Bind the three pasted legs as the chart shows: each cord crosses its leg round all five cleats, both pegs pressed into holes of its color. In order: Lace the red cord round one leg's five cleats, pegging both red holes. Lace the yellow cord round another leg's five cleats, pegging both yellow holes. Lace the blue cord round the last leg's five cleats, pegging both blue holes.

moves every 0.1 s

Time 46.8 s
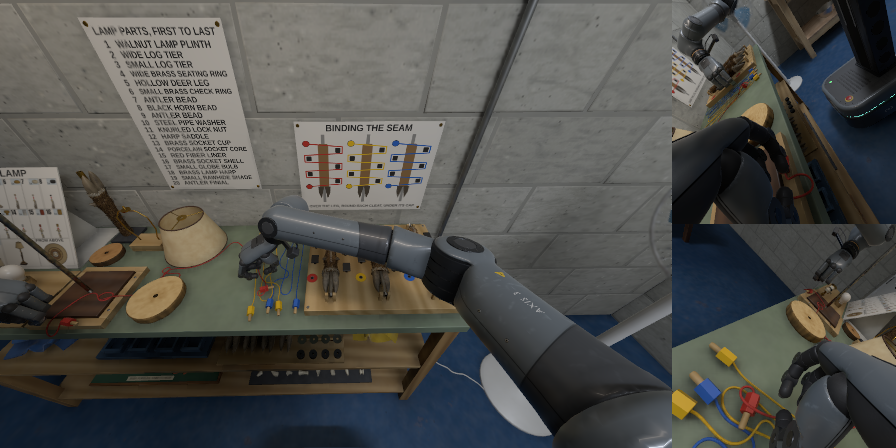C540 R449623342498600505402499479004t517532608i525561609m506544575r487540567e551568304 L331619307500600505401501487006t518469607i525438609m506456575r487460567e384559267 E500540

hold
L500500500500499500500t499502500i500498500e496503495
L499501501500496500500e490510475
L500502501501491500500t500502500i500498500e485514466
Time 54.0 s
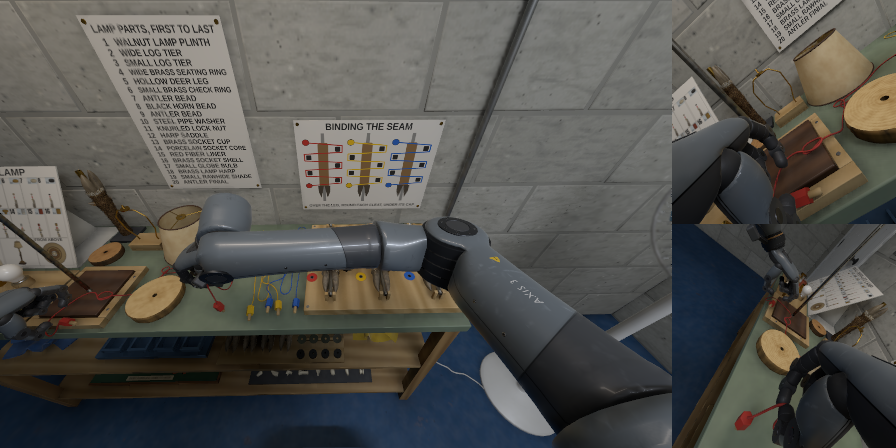C540 R432601318500600505402499519000t517538607i524550609m506544569r487541561e546560306 L340618310499596528509528405016t517477607i526431609m506456575r487460567e382563195 E500540

hold
hold
hold
hold
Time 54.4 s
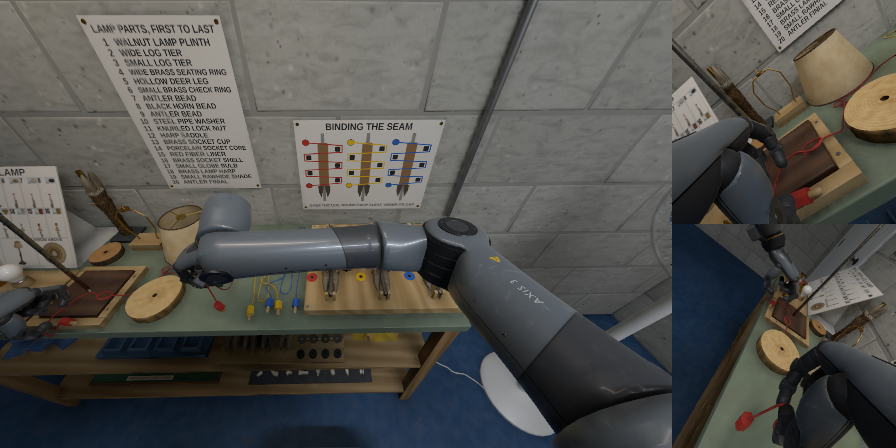C540 R432601318500600505402499519000t517538607i524550609m506544569r487541561e546560306 L340618310499596528509528405016t517477607i526431609m506456575r487460567e382563195 E500540

hold
R500504501
R500508502
R500513503
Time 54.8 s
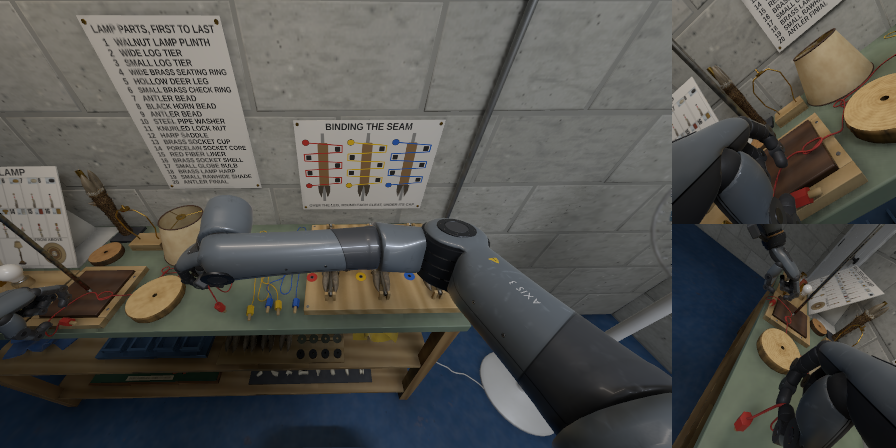C540 R432603318500600505402499519000t517538607i524550609m506544569r487541561e545560305 L340618310499596528509528405016t517477607i526431609m506456575r487460567e382563196 E500540

R500517505
R500518507
R500515510
R500510514e497499500
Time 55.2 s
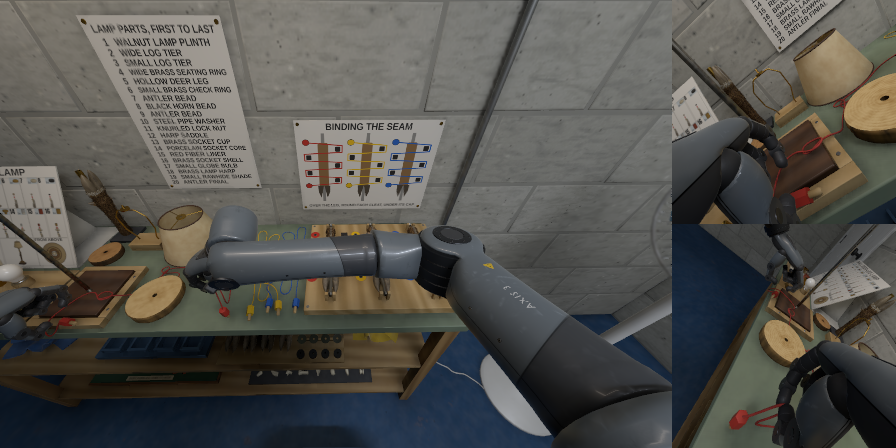C540 R432610322500600505402499519000t517538607i524550609m506544569r487541561e545564305 L340618310499596528509528405016t517477607i526431609m506456575r487460567e382563195 E500540

R500506517
R500505518
R500506518
R500508517
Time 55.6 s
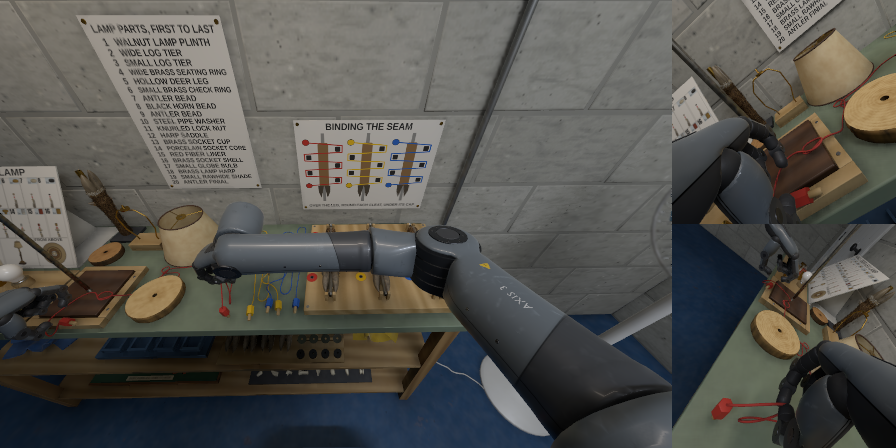C540 R431613329500600505402499519000t517538607i524550609m506544569r487541561e543563305 L340618310499596528509528405016t517477607i526431609m506456575r487460567e382563195 E500540

R500510516 L500500500
R500512515 L500503500
R500514514 L500506501
R500515512 L500509501
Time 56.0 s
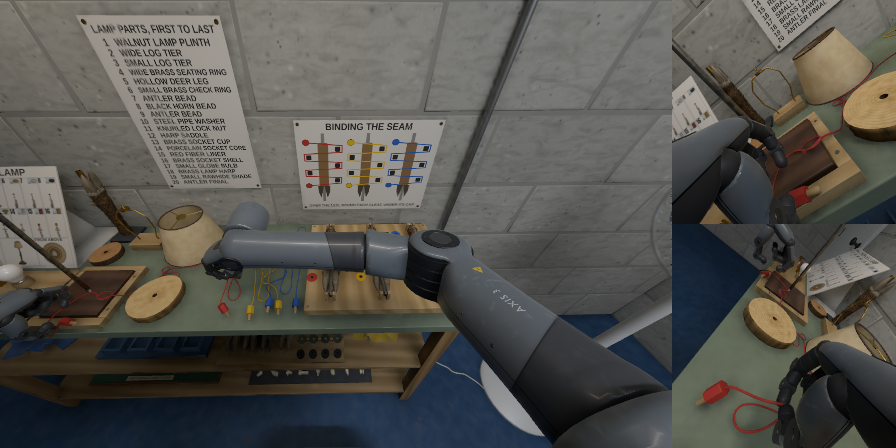C540 R431617335500600505402499519000t517538607i524550609m506544569r487541561e541565304 L340619310499596528509528405016t517477607i526431609m506456575r487460567e382564196 E500540

R500515511 L500511501
R500516510 L500510500
R500517508 L500509500
R500518506 L500508500
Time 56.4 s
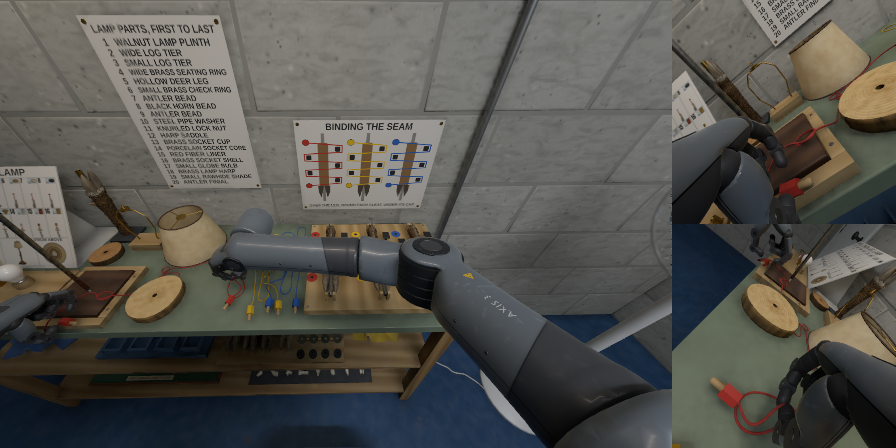C540 R431625340500600505402499519000t517538607i524550609m506544569r487541561e538568302 L340624310499596528509528405016t517477607i526431609m506456575r487460567e382565197 E500540

R501518506 L500507500
R500515504 L500504500
R500510502 L500503500
R500505500
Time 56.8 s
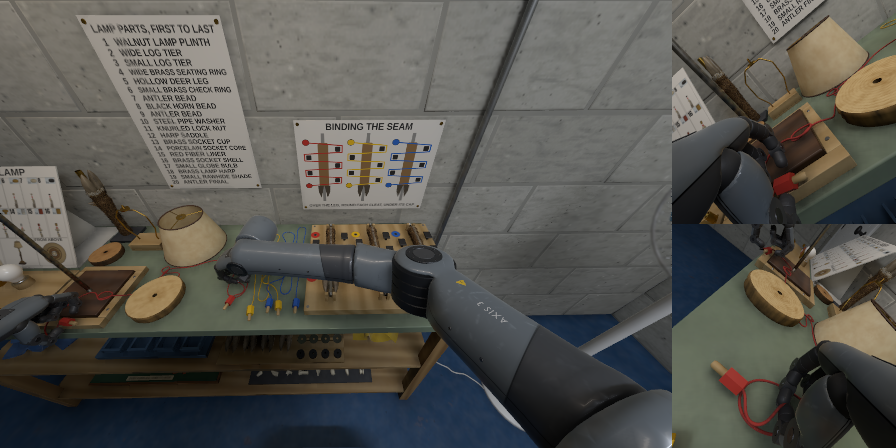C540 R431631342500600505402499519000t517538607i524550609m506544569r487541561e536570301 L340626310499596528509528405016t517477607i526431609m506456575r487460567e382566197 E500540

hold
hold
hold
R500499504m500500499 Lt500496500i500505500
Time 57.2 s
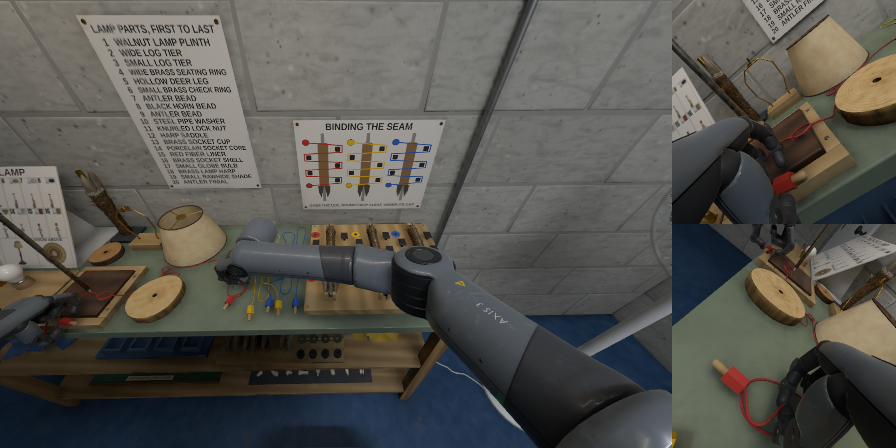C540 R431632342500600505402499519000t517538607i524550609m506544569r487541561e536571301 L340626310499596528509528405016t517476607i526431609m506456575r487460567e382566197 E500540

R500499507t501503499i500497498r500500499
R499499510m500500498 Li500505500
R498500512 Lt500497500i500505500
R498500513e488494498 Li500505500
